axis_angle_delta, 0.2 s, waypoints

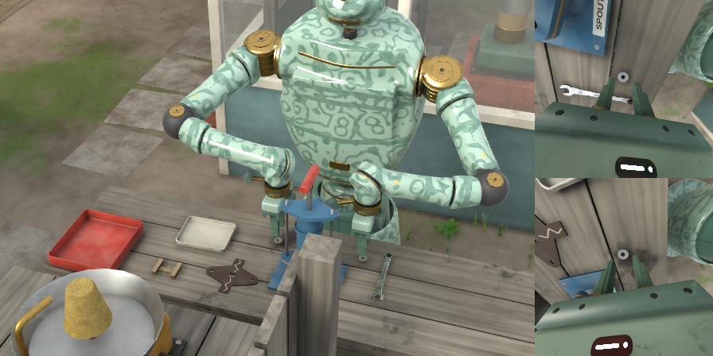R 426 -94 56, -1 1 -100, -100 0 1, 31. L 422 135 55, -1 0 -100, -100 -1 1, 31. Base. Camera 1803 385 1316, -75 -28 -60, -33 94 -2

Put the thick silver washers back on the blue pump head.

right position: 0.1 -0.2 -2.1
left position: 0.1 0.3 -2.1; rotation: 0.02 0.97 0.25 0.1
